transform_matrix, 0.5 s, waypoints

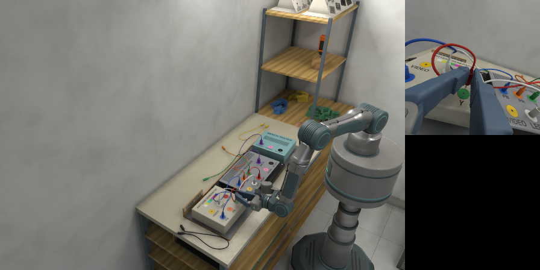R 597 340 122, 94 -29 -16, -29 -96 2, 8. Base. Camera 360 1611 1325, 26 -79 -55, -95 -30 -2
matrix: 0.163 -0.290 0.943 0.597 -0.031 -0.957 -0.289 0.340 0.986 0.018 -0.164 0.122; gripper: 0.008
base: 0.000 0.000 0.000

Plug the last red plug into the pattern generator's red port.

matrix: 0.166 -0.288 0.943 0.659 -0.029 -0.957 -0.288 0.321 0.986 0.020 -0.167 0.119; gripper: 0.006
